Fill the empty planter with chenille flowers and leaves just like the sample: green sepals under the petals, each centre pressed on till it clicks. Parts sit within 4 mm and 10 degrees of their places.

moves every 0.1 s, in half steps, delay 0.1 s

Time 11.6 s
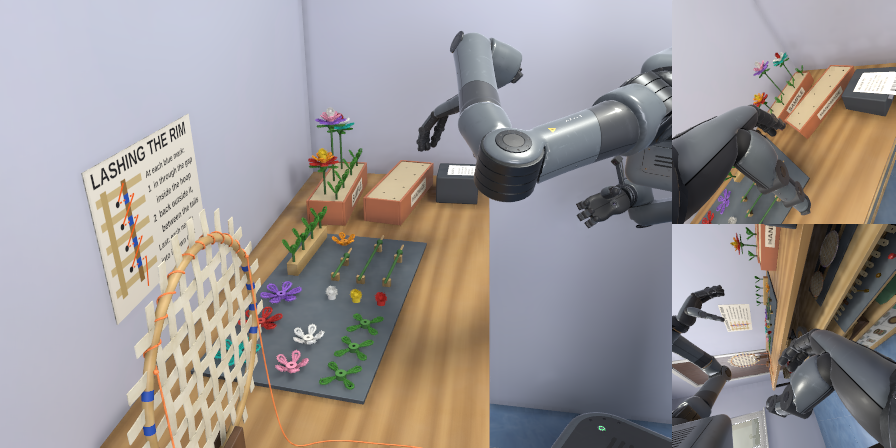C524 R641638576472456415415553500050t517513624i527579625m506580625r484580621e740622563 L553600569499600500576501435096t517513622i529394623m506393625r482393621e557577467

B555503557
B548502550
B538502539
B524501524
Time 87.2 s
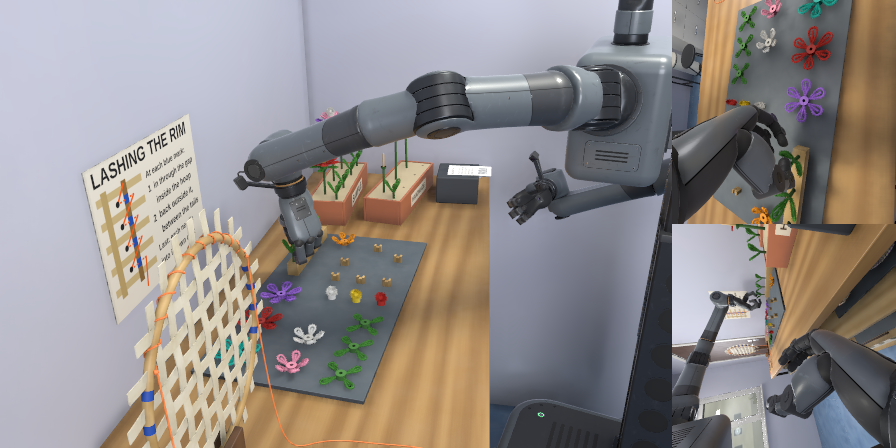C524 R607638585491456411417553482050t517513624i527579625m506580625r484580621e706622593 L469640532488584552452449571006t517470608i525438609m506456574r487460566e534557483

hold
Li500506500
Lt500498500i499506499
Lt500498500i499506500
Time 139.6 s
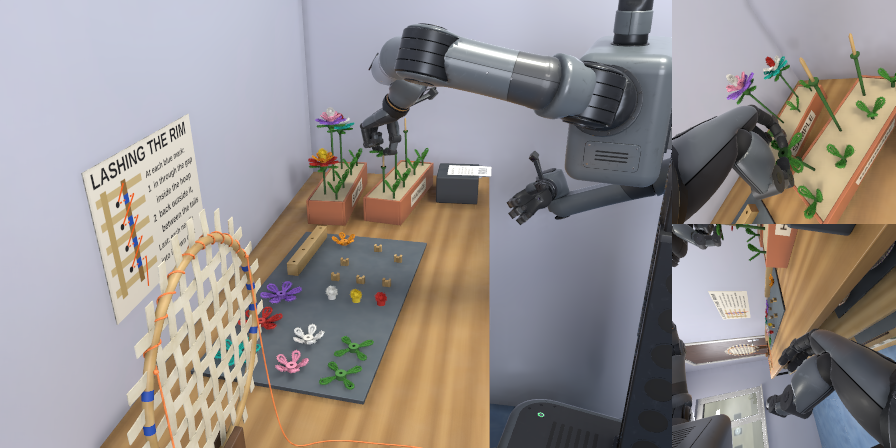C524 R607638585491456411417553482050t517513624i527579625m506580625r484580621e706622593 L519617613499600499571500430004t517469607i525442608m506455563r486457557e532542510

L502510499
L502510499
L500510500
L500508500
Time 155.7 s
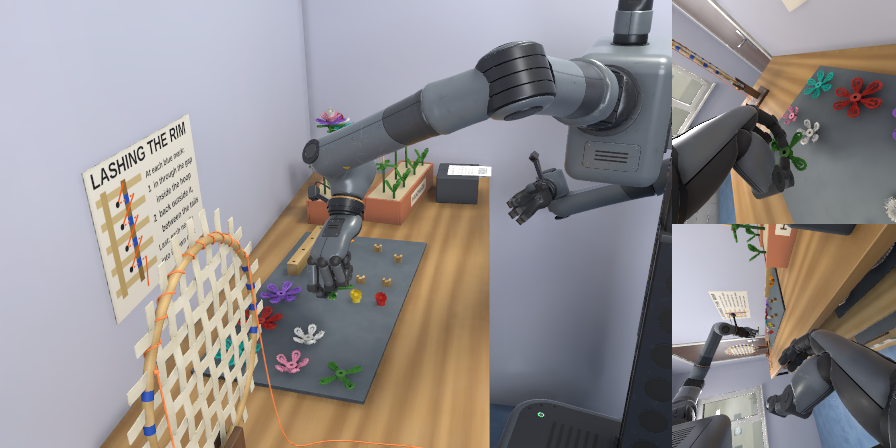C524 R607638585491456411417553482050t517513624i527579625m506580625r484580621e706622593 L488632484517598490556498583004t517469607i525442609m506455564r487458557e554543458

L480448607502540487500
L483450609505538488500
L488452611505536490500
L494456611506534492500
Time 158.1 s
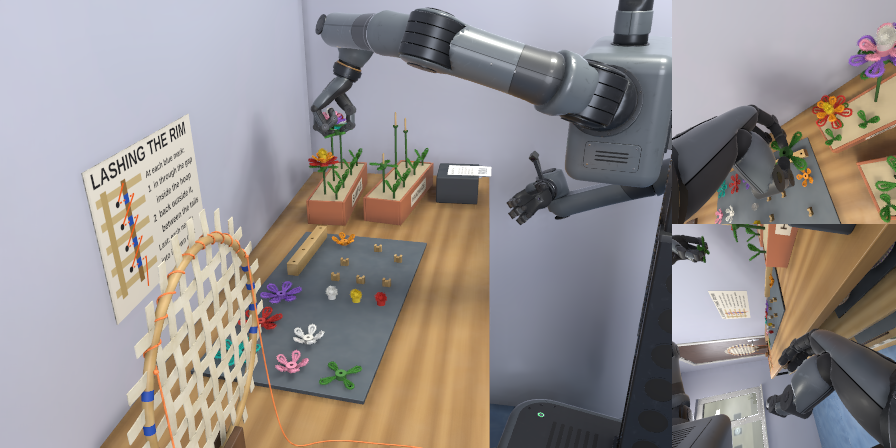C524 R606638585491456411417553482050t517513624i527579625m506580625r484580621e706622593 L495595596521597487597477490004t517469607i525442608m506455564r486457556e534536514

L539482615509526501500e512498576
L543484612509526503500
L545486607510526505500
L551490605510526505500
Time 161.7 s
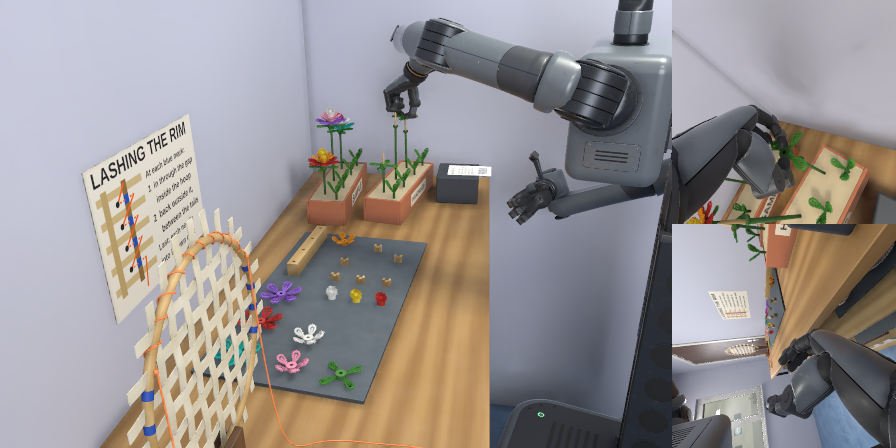C524 R607638585491456411417553482050t517513624i527579625m506580625r484580621e706622593 L537606658499600500566500425004t517469607i525442608m506455564r486457556e546544551

L502504499
L502506499
L502508499
L502510499
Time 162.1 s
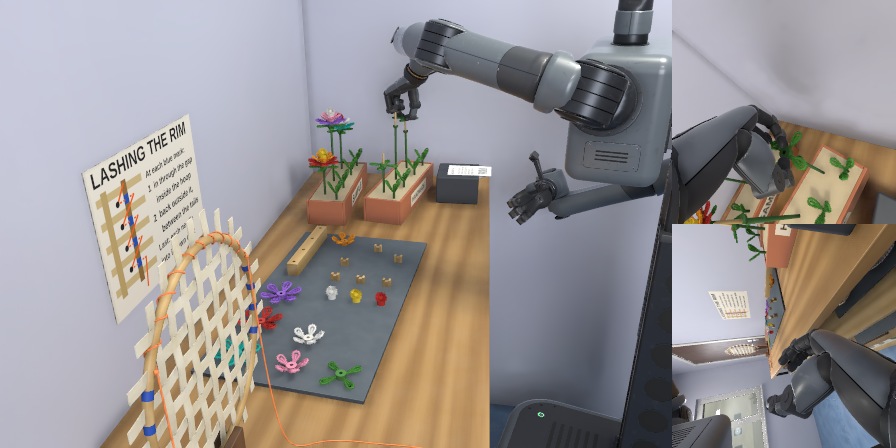C524 R607638585491456411417553482050t517513624i527579625m506580625r484580621e706622593 L537608658499600500566500425004t517469607i525442608m506455564r486457556e546545551

L503510501
L503510501
L502510499
L502510499
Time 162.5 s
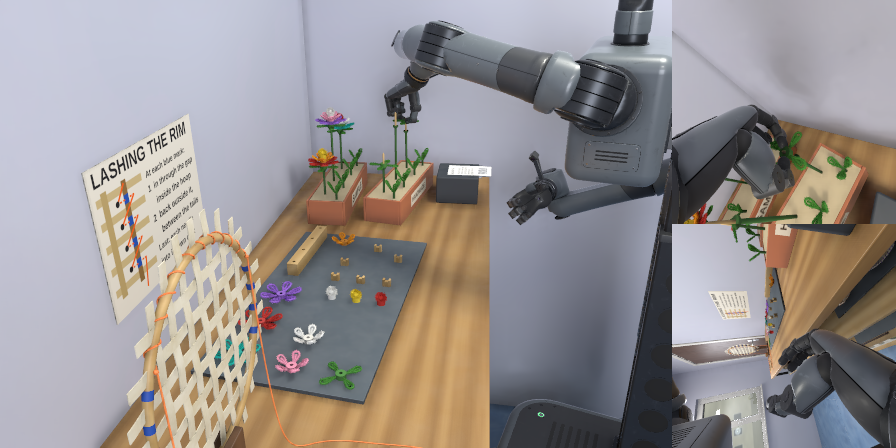C524 R607638585491456411417553482050t517513624i527579625m506580625r484580621e706622593 L538610658500600500566500425004t517469607i525442608m506455564r486457556e546545552

L500510500
L500510500
L502508499
L503508501
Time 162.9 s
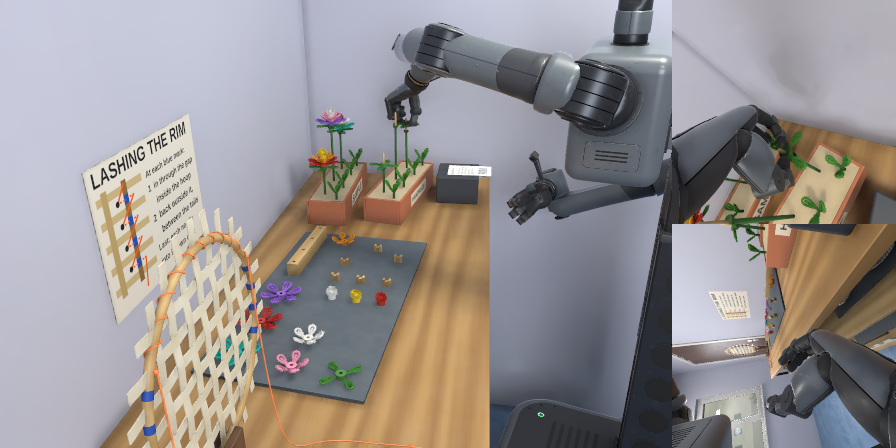C524 R607638585491456411417553482050t517513624i527579625m506580625r484580621e706622593 L538612658500600500566500425004t517469607i525442608m506455564r486457556e546547552

L503510501
L502510499
L500510500
L500508500
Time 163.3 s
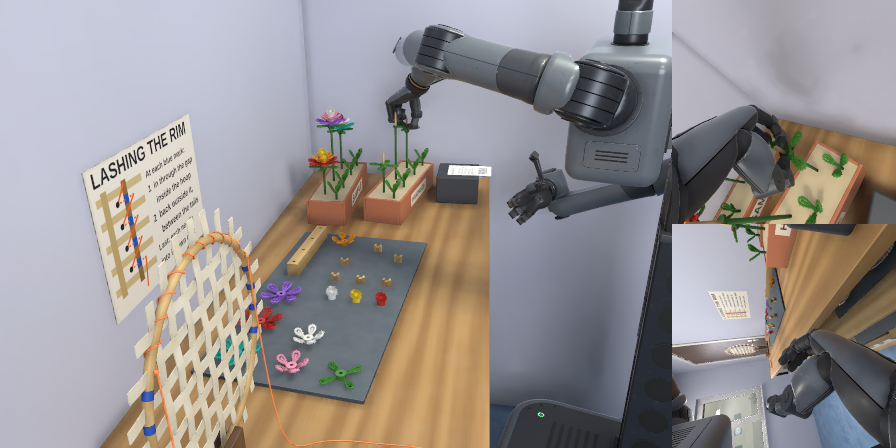C524 R607638585491456411417553482050t517513624i527579625m506580625r484580621e706622593 L539614658499600500566500425004t517469607i525442608m506455564r486457556e546547553

hold
L502502499
hold
hold
hold
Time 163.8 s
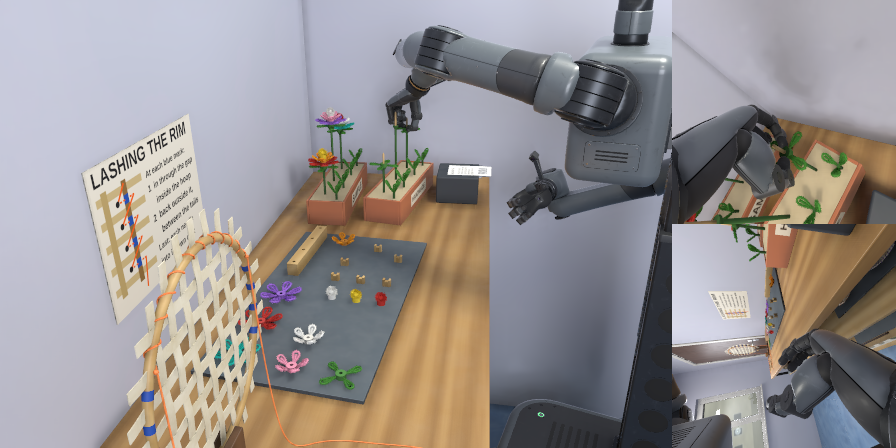C524 R607638585491456411417553482050t517513624i527579625m506580625r484580621e706622593 L539615658499600500566500425004t517469607i525442608m506455564r486457556e546548553

Lt501497499i500503499
Lt500500501i500501500
Lt500501500i500499500
Lt500502500i500498500
Lt500502500i500498500
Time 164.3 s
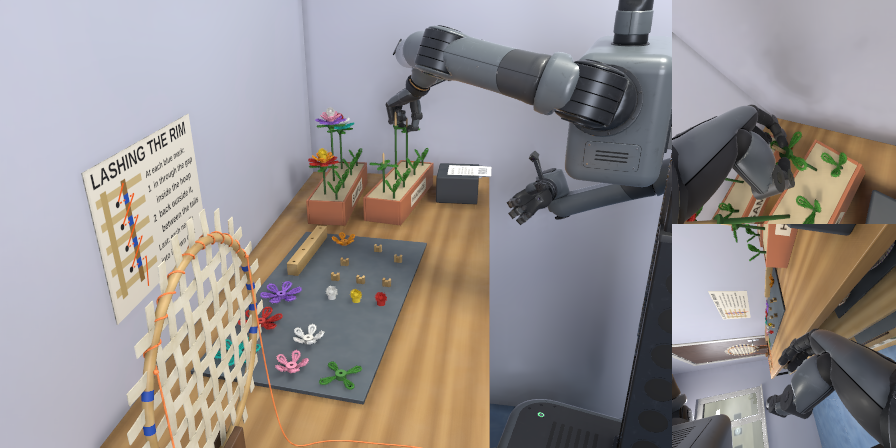C524 R607638585491456411417553482050t517513624i527579625m506580625r484580621e706622593 L539615658499600500566500425006t517471608i525441609m506455564r486457556e546548553

Lt500503500i500497500
Lt501506500i501492500m500501504r500502504
L500500500t501504500m500500506r500503506
Lt500501500m500500506r500502507
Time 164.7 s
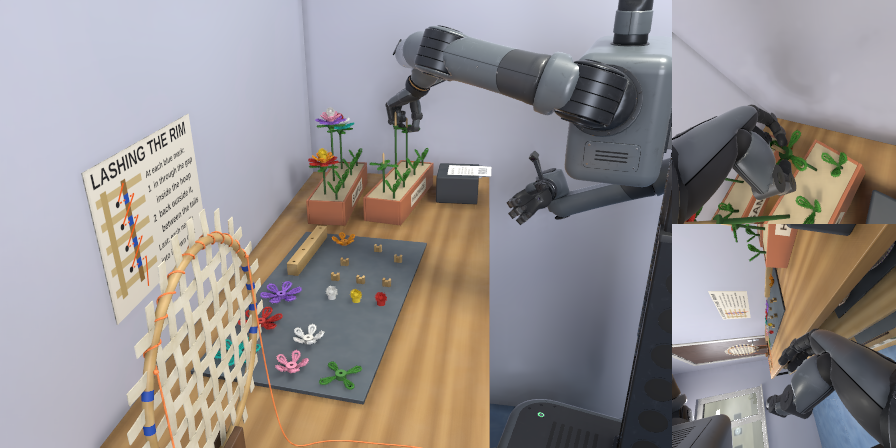C524 R607638585491456411417553482050t517513624i527579625m506580625r484580621e706622593 L539615658499600500566500425014t517476608i526434609m506456567r487459559e546548553

Lt500499500m500500506r500501506
Lm500500505r500500504
Lm500500504r500500503
hold
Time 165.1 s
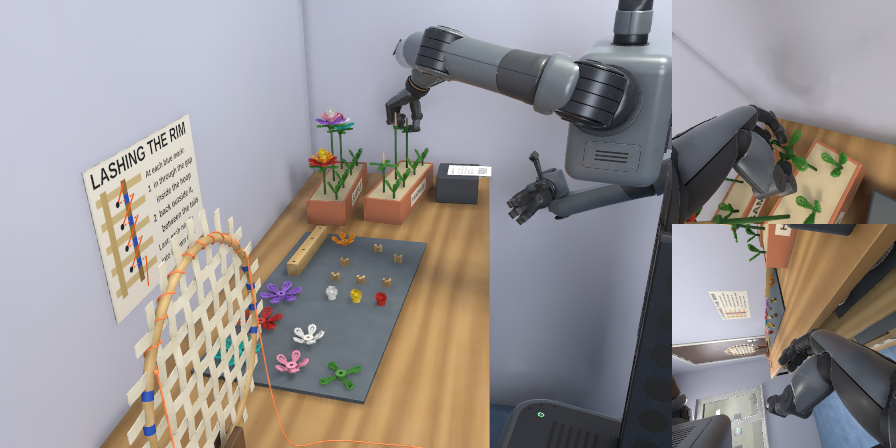C524 R607638585491456411417553482050t517513624i527579625m506580625r484580621e706622593 L539615658500600500566500425014t517475608i526432609m506456573r487460565e546548553

hold
L500478500t500501500
L498456501500498500500
L494444500501492502500
L485444499499482503500
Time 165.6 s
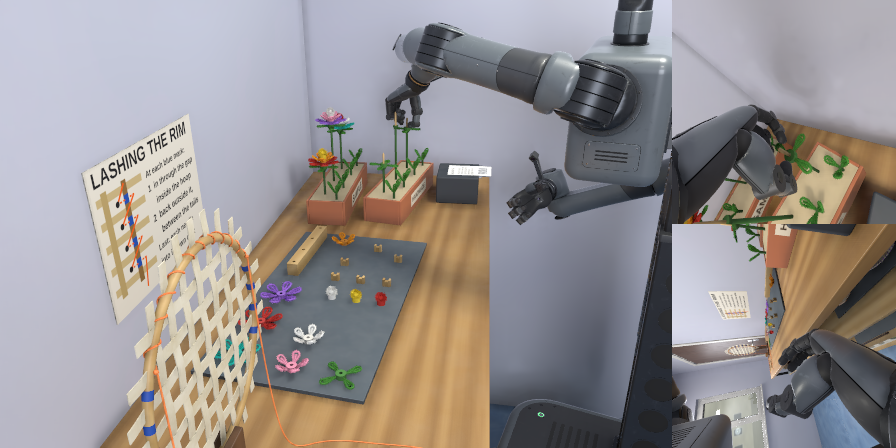C524 R607638585491456411417553482050t517513624i527579625m506580625r484580621e706622593 L538609658499600500567500426015t517476608i526432609m506456574r487460566e547544552

L466448492499464503500
L444456484499450503500
L427460469499444504500
L420462454499444504500
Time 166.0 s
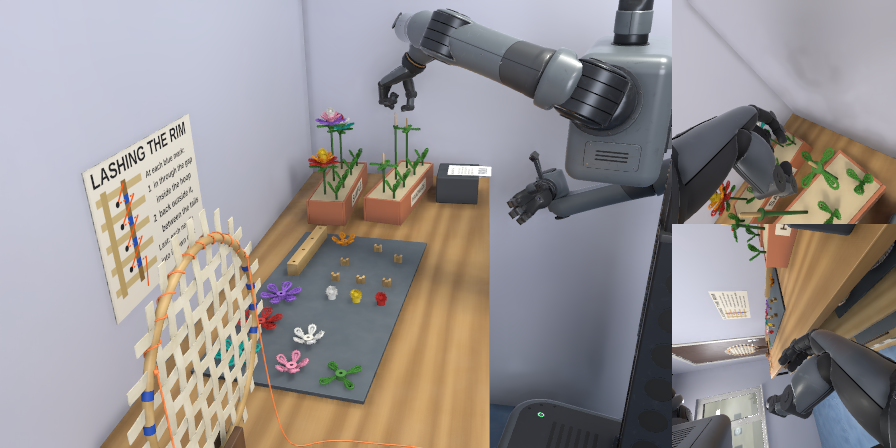C524 R607638585491456411417553482050t517513624i527579625m506580625r484580621e706622593 L531599657498600499583501444015t517476608i526432609m506456574r487460566e549540554

L415462437499446504500
L410468424501446504500
L416474416501450504500
L420482408499454504500
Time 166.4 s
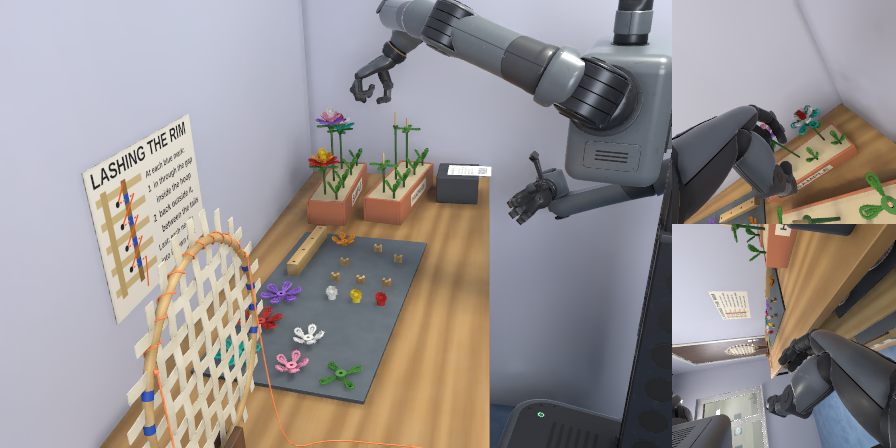C524 R607638585491456411417553482050t517513624i527579625m506580625r484580621e706622593 L513591644496600499599504483015t517476608i526432609m506456574r487460566e549536551

L424486403499458503500
L429490399501462502500
L435496395501464502500
L438500392500464500500
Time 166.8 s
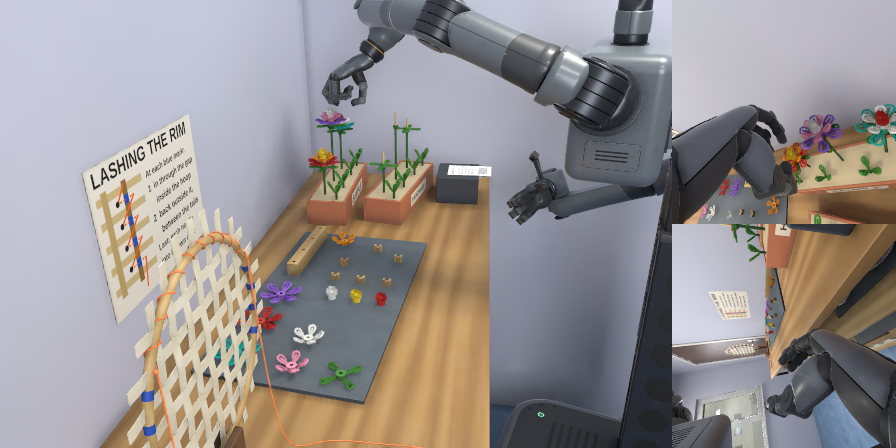C524 R607638585491456411417553482050t517513624i527579625m506580625r484580621e706622593 L496588622494600498599506516015t517476608i526432609m506456574r487460566e543532540

L442502393500466500500
L446506391500470500500e486488437
L451508388500470500500
L455508386500470500500
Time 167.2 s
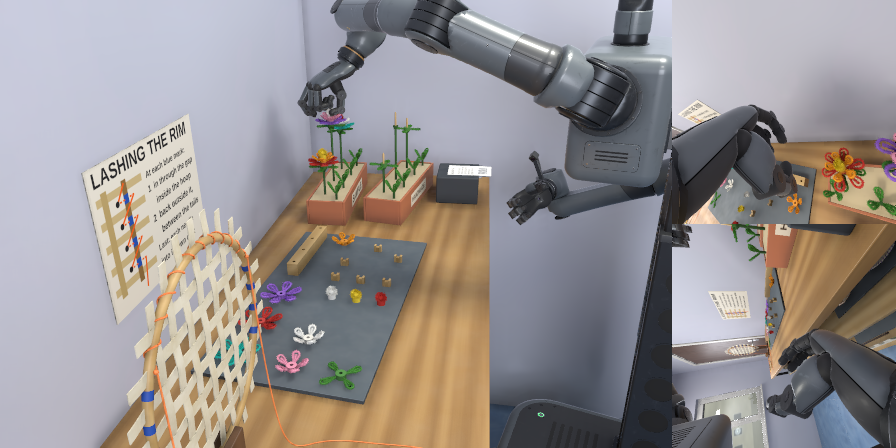C524 R606638585491456411417553482050t517513624i527579625m506580625r484580621e706622593 L482589595494600498590506543015t517476608i526432609m506456574r487460566e538529522

L459512385500472500500
L462516384500474500500
L467520385500476500500
L469522384502476499500
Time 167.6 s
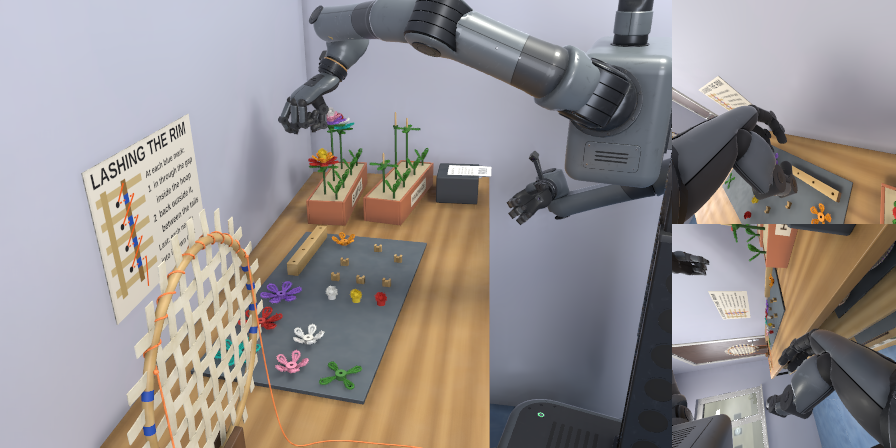C524 R607638585491456411417553482050t517513624i527579625m506580625r484580621e706622593 L473591570495600498579506561015t517476608i526432609m506456574r487460566e537530506

L473522383502476499500
L476524382500478500500
L481528382500478500500
L484526392500478500500
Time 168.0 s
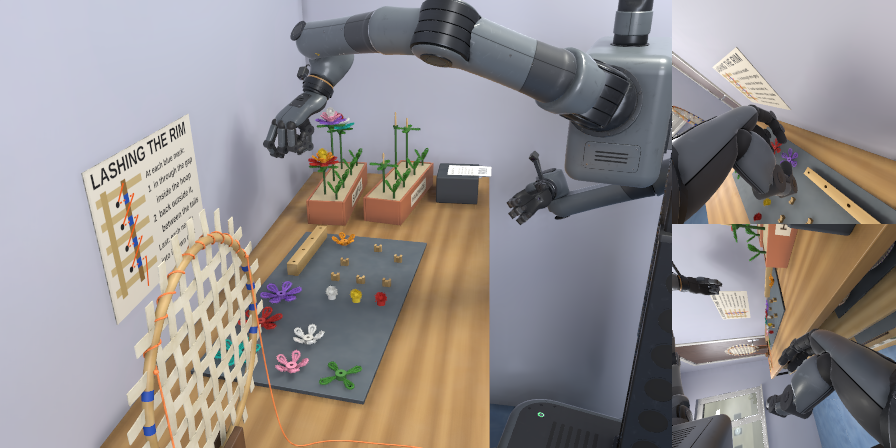C524 R607638585491456411417553482050t517513624i527579625m506580625r484580621e706622593 L468597543495600498567505574015t517476608i526432609m506456574r487460566e539532490

L491516434
L497506478499496498500
hold
hold
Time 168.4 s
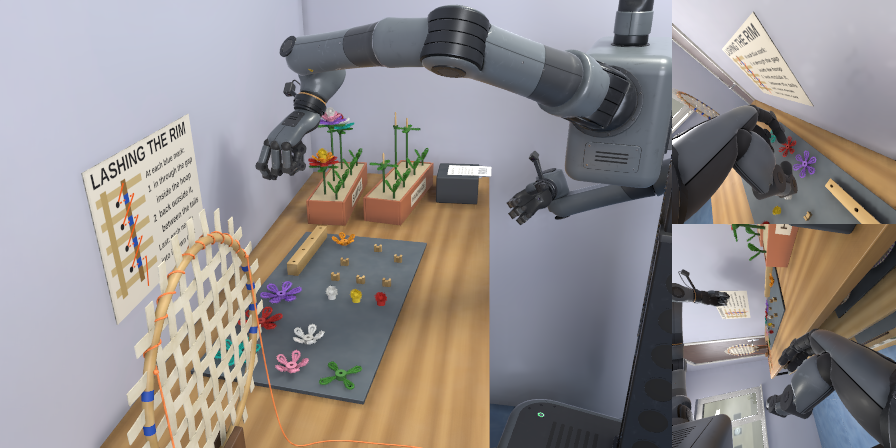C524 R607638585491456411417553482050t517513624i527579625m506580625r484580621e706622593 L466600531496600498561504579015t517476608i526432609m506456574r487460566e540533485

hold
hold
L496514449500492500500e509498476
L493528399500482500500
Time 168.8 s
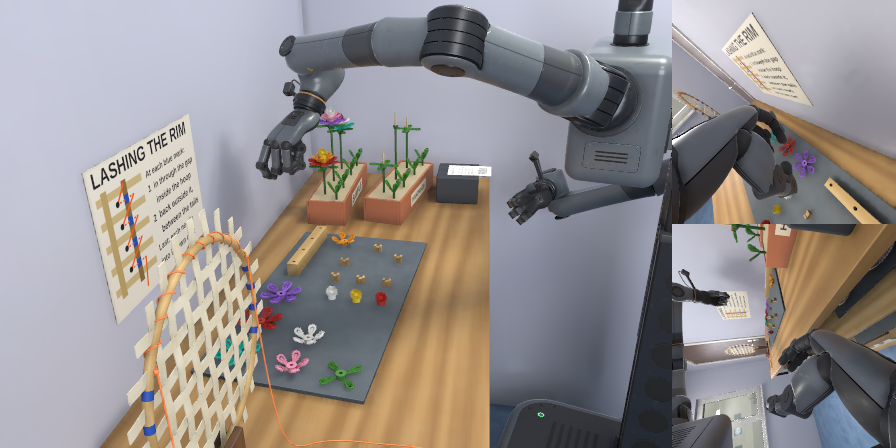C524 R607638585491456411417553482050t517513624i527579625m506580625r484580621e706622593 L466600531496600498561504579015t517476608i526432609m506456574r487460566e540533484

L495538380502480499500
L499540379502480499500
L504542383502480499500
L510542388502480499500
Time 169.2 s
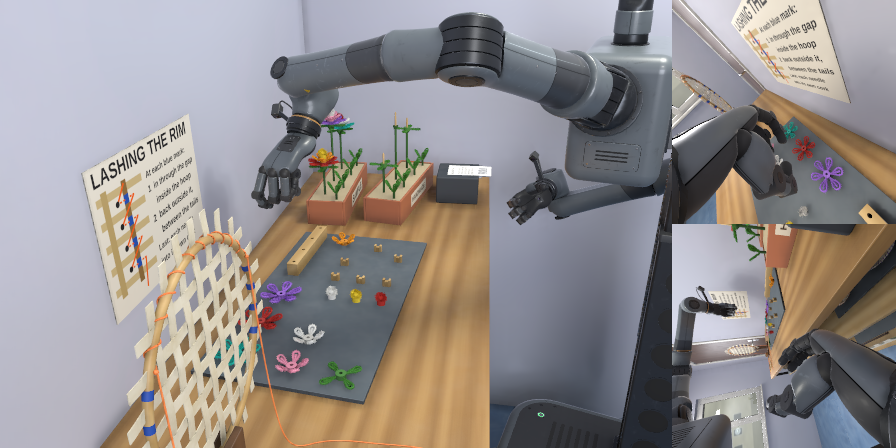C524 R607638585491456411417553482050t517513624i527579625m506580625r484580621e706622593 L465607508496600499549503587015t517476608i526432609m506456574r487460566e544536474

L514546388499482498500
L517548389499482498500
L524552391502482499500
L531554393502482499500
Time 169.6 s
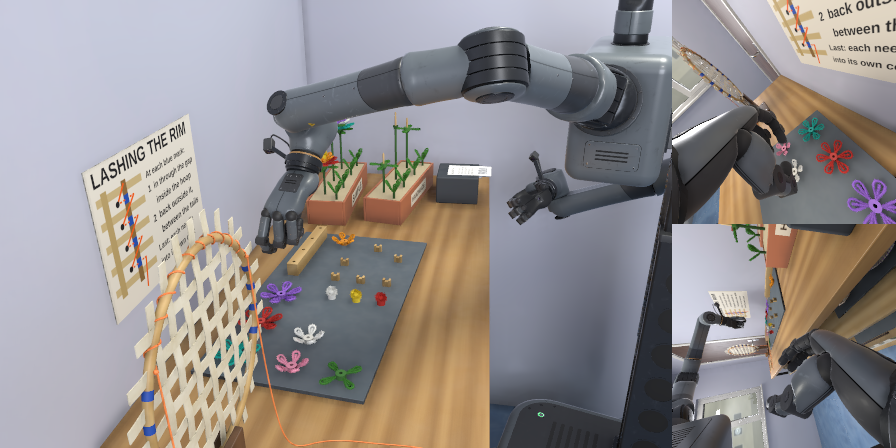C524 R607638585491456411417553482050t517513624i527579625m506580625r484580621e706622593 L468618483498600499536502593015t517476608i526432609m506456574r487460566e550540463

L537556400499482498500
L543558404499482498500
L551564412501482497500
L558566420502482499500
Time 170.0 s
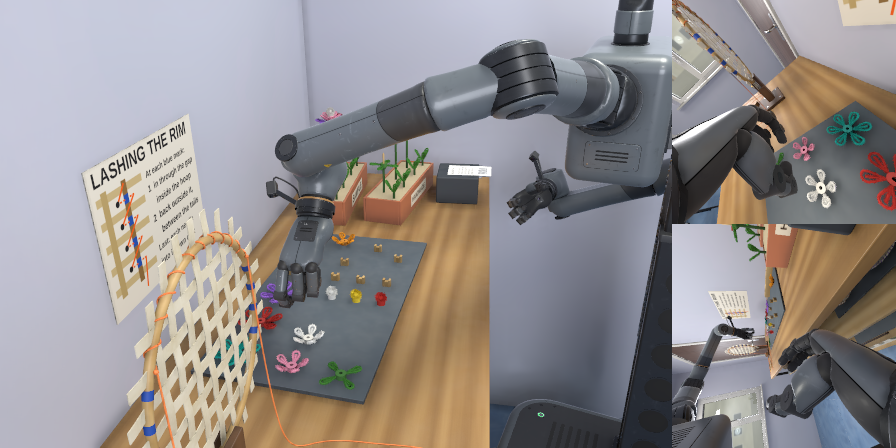C524 R607638585491456411417553482050t517513624i527579625m506580625r484580621e706622593 L478632458499600500521501598015t517476608i526432609m506456574r487460566e558544454

L557560437500484500500
L552550458499486498500
L537536478499490498500
L526526489500494500500
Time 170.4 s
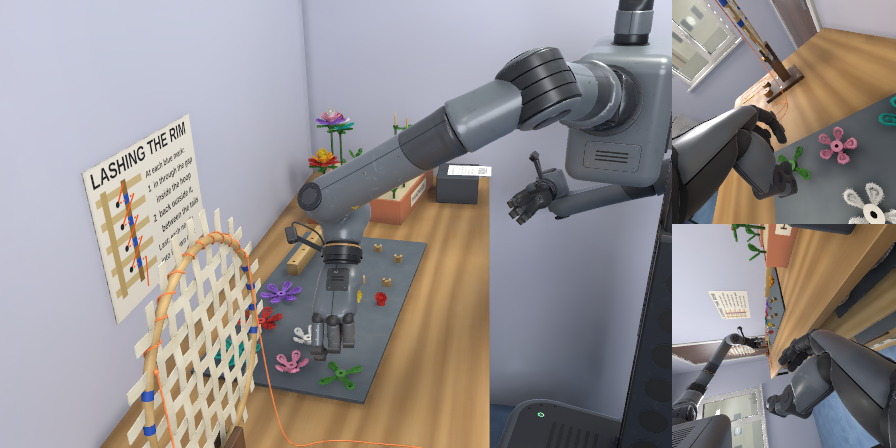C524 R607638585491456411417553482050t517513624i527579625m506580625r484580621e706622593 L489644447500600500511500599015t517476608i526432609m506456574r487460566e562545451

L513514496500496500500
hold
hold
hold
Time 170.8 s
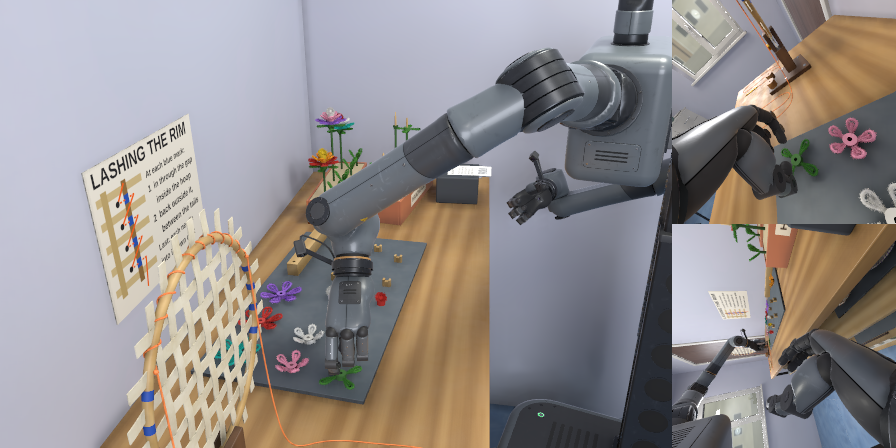C524 R607638585491456411417553482050t517513624i527579625m506580625r484580621e706622593 L492648445500600500508500600015t517476608i526432609m506456574r487460566e562546450

hold
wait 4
L500508500
L502518499
L502524499500502500500
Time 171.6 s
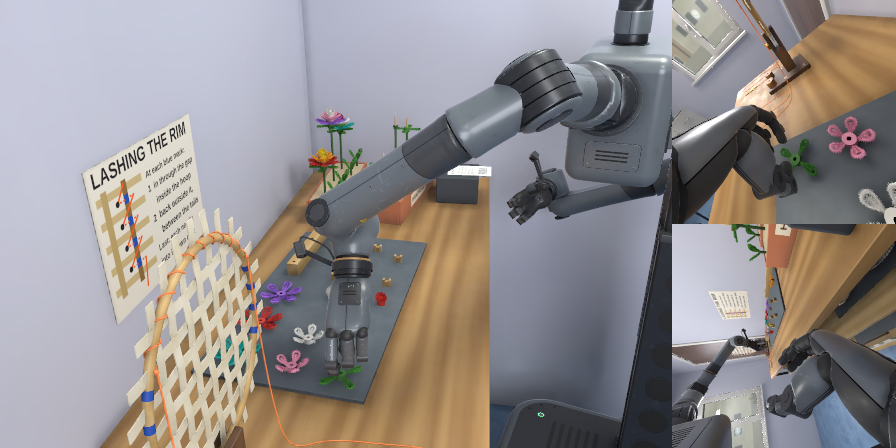C524 R607638585491456411417553482050t517513624i527579625m506580625r484580621e706622593 L492649445500600500508500600015t517476608i526432609m506456574r487460566e561546451

L500526500
L500524500
L501520502
L500514500
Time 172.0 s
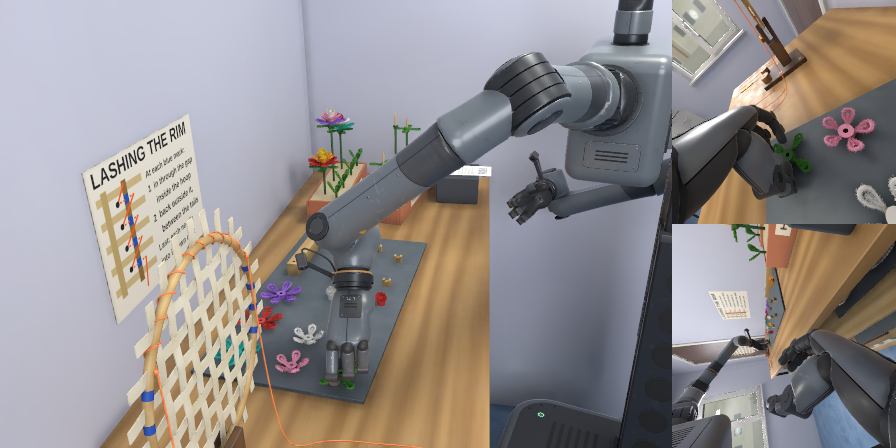C524 R607638585491456411417553482050t517513624i527579625m506580625r484580621e706622593 L492655445500600500508500600015t517476608i526432609m506456574r487460566e558548453

L500510500
hold
hold
hold
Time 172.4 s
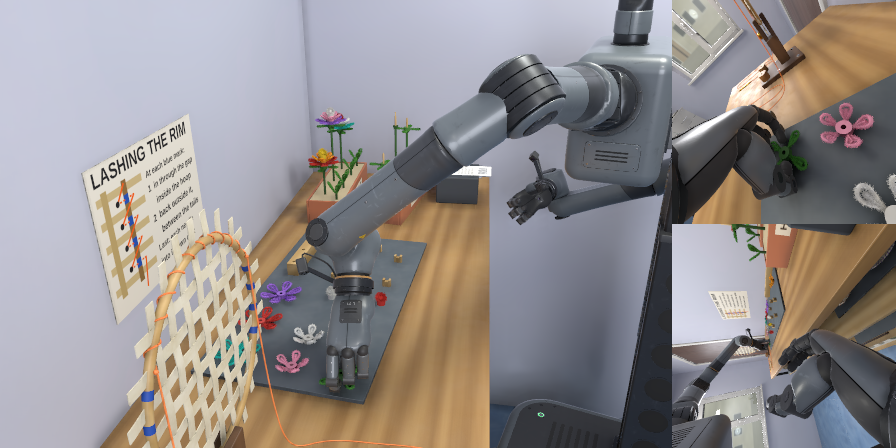C524 R607638585491456411417553482050t517513624i527579625m506580625r484580621e706622593 L492656445500600500508500600015t517476608i526432609m506456574r487460566e557548453

L500500500t500495500i499505500
hold
hold
Li499505500
Lt500499500
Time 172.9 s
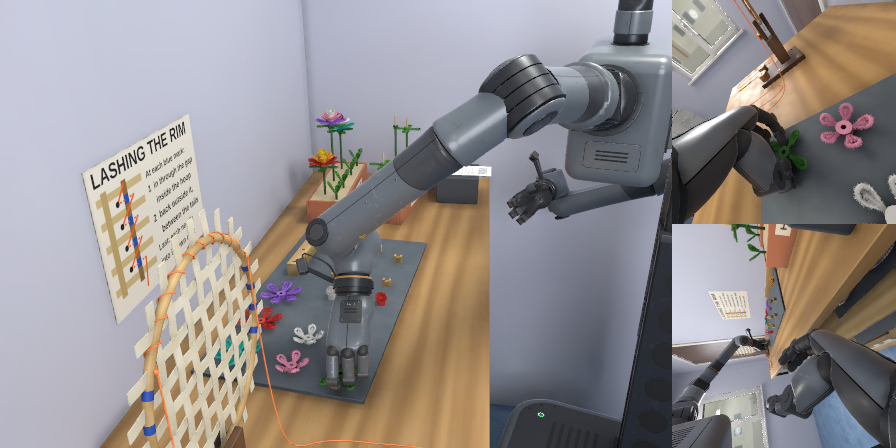C524 R607638585491456411417553482050t517513624i527579625m506580625r484580621e706622593 L492656445500600500508500600008t517471608i525438609m506456574r487460566e557548453

Lt500498500i499505500
Lt500501500i500501500
Lt501499499i500502499m500501499r500500499
Lt501496498i500504497m500500497r500500497
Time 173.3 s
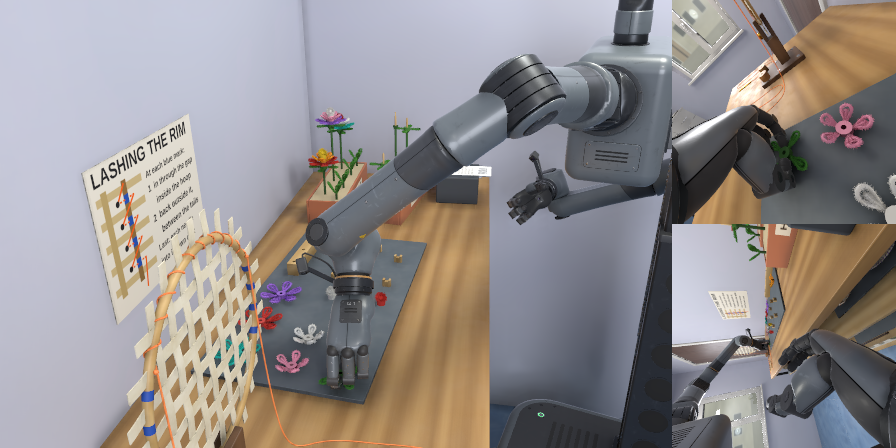C524 R607638585491456411417553482050t517513624i527579625m506580625r484580621e706622593 L492656445500600500508500600007t517471608i525440609m506456574r487460566e557548453

Lt501495498
Lt500494498i499506497m500500497r500500497
Lm500500497r500500497
Lm500500497
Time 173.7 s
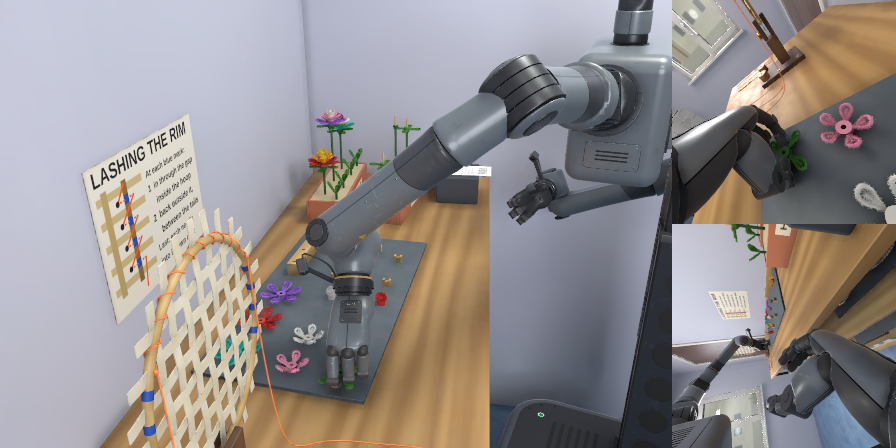C524 R607638585491456411417553482050t517513624i527579625m506580625r484580621e706622593 L492656445500600500508500600005t517470607i525441608m506456571r487460563e557548453

Lt501496499i500503499m500500497r500500497
Lt502498500i500502500m500500497r500500497
L500494500r500499498
L500482500
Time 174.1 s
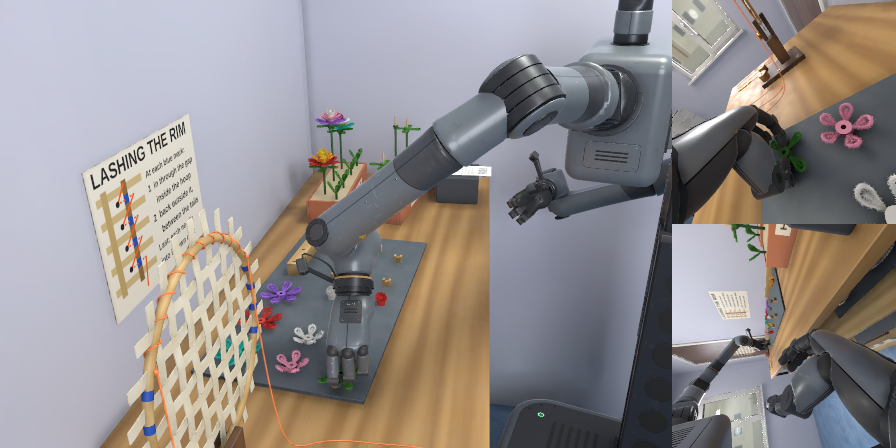C524 R607638585491456411417553482050t517513624i527579625m506580625r484580621e706622593 L492656445500600500508500600005t517470607i525441609m506456567r487460559e557548453

L498468501501500497500r500499501
L494456502503502497500
L478454516508504493500
L455458536513506487500
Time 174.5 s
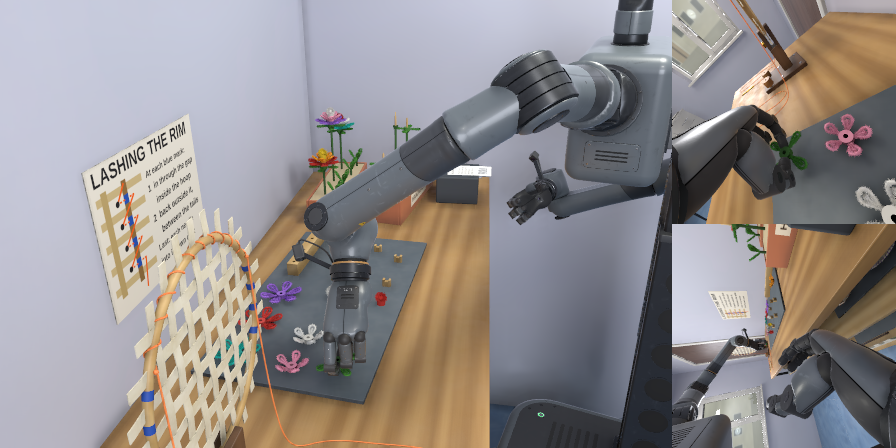C524 R607638585491456411417553482050t517513624i527579625m506580625r484580621e706622593 L490647447503600503510496599005t518470608i525441609m506456566r487458560e561546451

L436460561516508484500t500498499m500500501
L434458582516510484500
L443456598515510487500
L456456605513508489500
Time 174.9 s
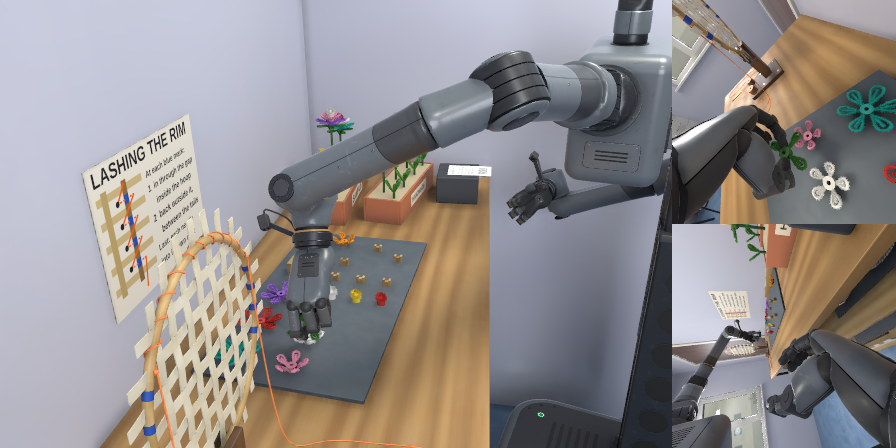C524 R606638585491456411417553482050t517513624i527579625m506580625r484580621e706622593 L477638464515598515515483597005t517470607i525441609m506456567r487458560e551547459

L468458609512508492500t501497499i500503498
L473458612511508494500t501496499i500504498m500500499r500500499
L480460614509508495500t501497499i500503498
L487462616509508495500i500502499
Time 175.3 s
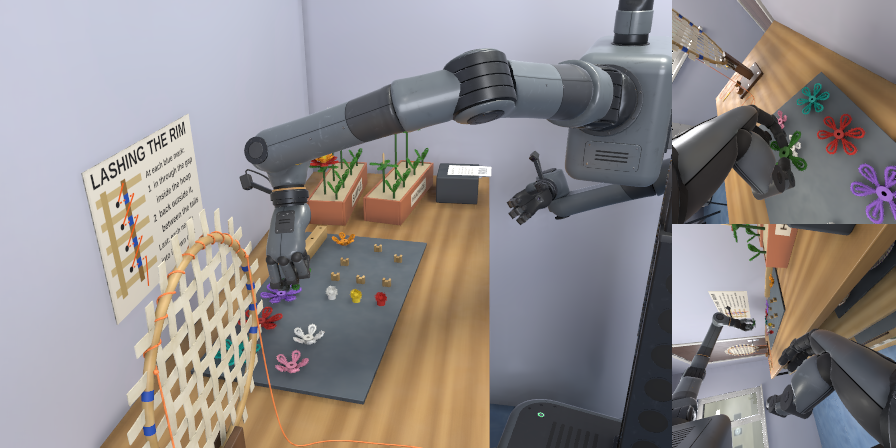C524 R607638585491456411417553482050t517513624i527579625m506580625r484580621e706622593 L471628489521595521520474595005t517470607i525442609m506456567r487458559e544547468

L491462616510508497500t500498499
L498462616508508498500m500500501r500500501e476488550
L504462616506508498500e477486554
L506462616506506498500e479490553
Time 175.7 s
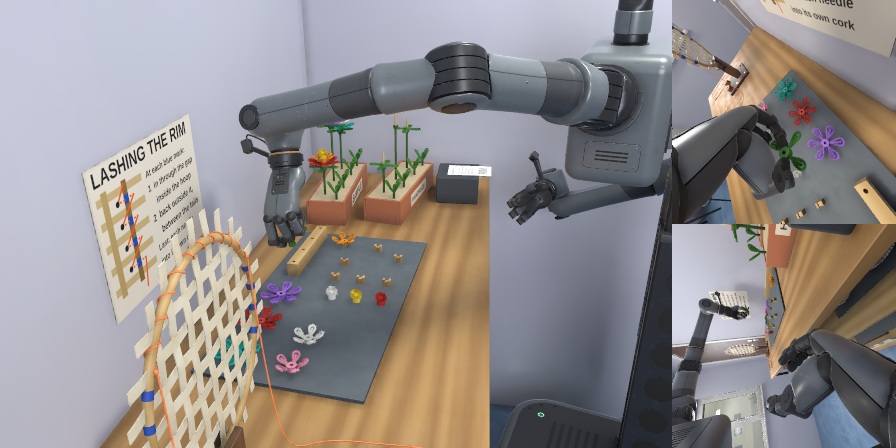C524 R607638585491456411417553482050t517513624i527579625m506580625r484580621e706622593 L470620514524594525526469592005t517470607i525441609m506456567r487458560e538544479

L510462616506506498500e482492554
L514464615504508501500
L521466617504508501500
L525466616504508501500
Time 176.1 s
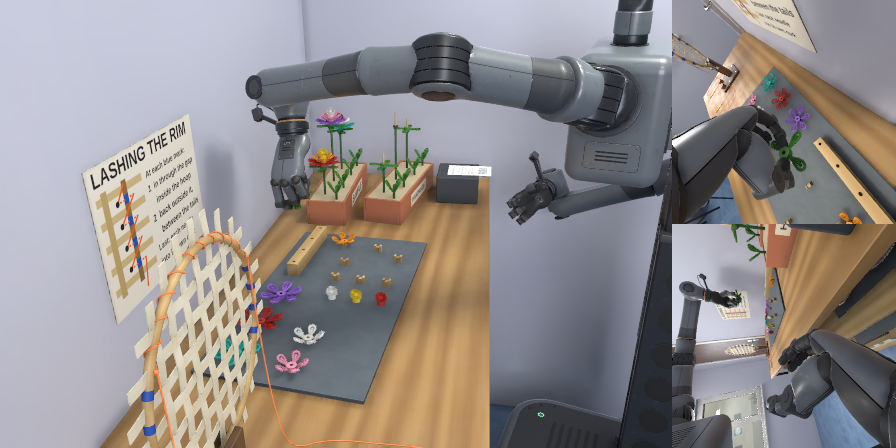C524 R606638585491456411417553482050t517513624i527579625m506580625r484580621e706622593 L473612540526593527530466589005t517470607i525441609m506456567r487458560e534543491

L527466615503508503500
L531466614503508503500
L535466615503510503500
L539468614501510504500
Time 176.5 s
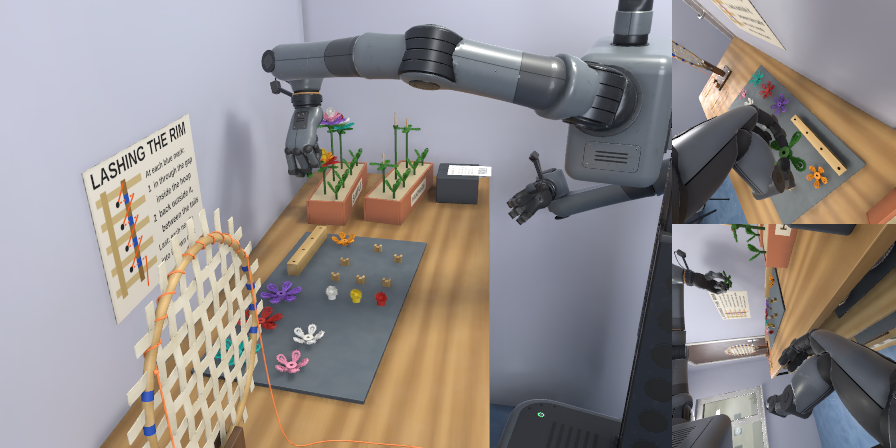C524 R607638585491456411417553482050t517513624i527579625m506580625r484580621e706622593 L480604566526593527537465586005t517470607i525441609m506456567r487458560e533541506

L543470612501510504500e506486578
L546470611500510506500
L552470609500510506500i500503499
L557472606498510507500t502497499i500504498m500500499r500500499
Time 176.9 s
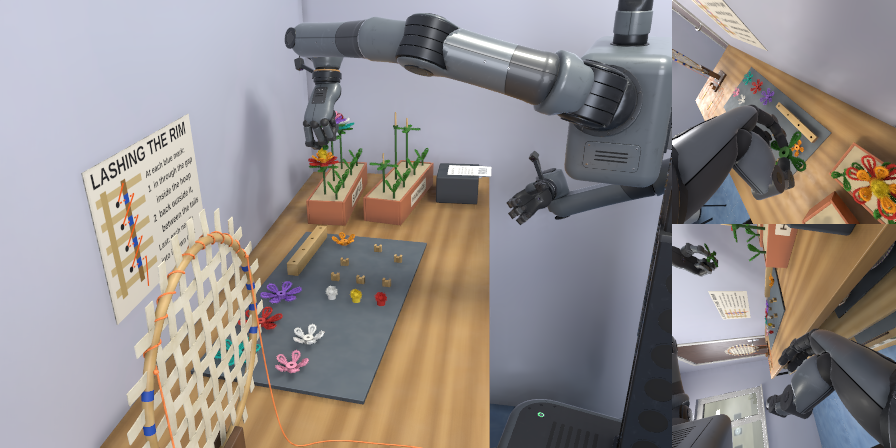C524 R607638585491456411417553482050t517513624i527579625m506580625r484580621e706622593 L488598587524594525544467583005t517470607i525441609m506456567r487458560e534539519

L561474604497510509500t501498500i500502499
L567476602497512509500
L574480600495514510500m500500501
L581482594494514513500r500500501
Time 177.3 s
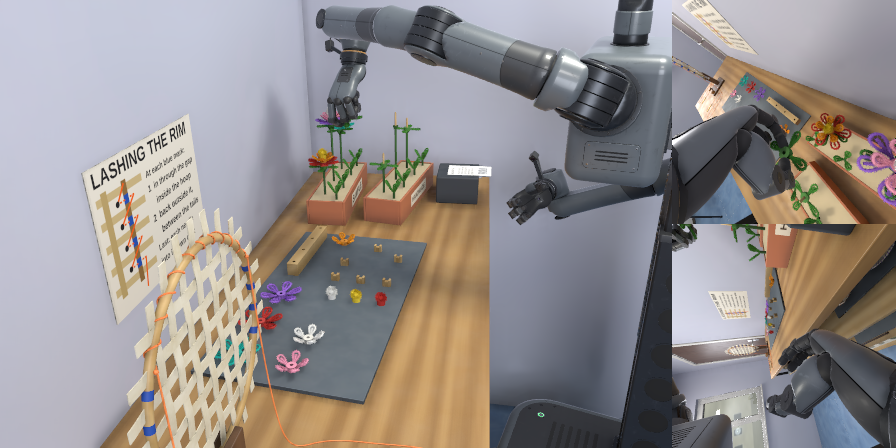C524 R606638585491456411417553482050t517513624i527579625m506580625r484580621e706622593 L504592613520596519554473580005t517470608i525441609m506456567r487458559e542537542

L589486587492516515500
L597490580488518516500
L596496563487518517500
L588504543485518519500
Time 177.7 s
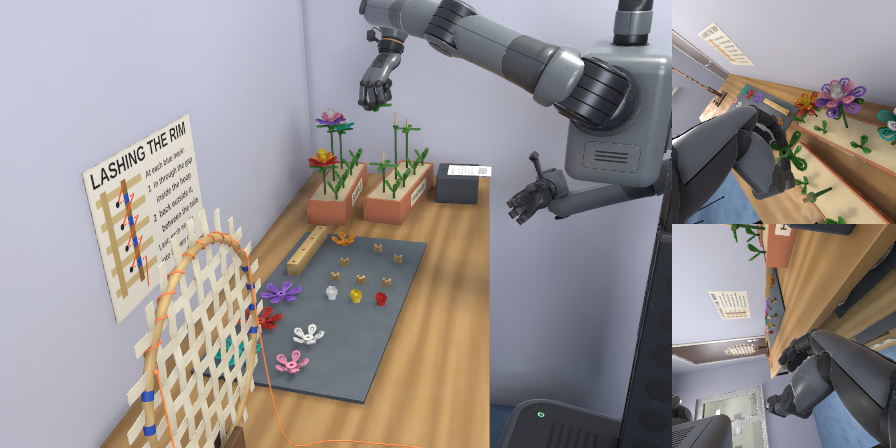C524 R607638585491456411417553482050t517513624i527579625m506580625r484580621e706622593 L522591629511599510565485574005t517470608i525441609m506456567r487458560e551537554

L566510523487516517500
L542512507489512512500
L521508500494508506500
hold
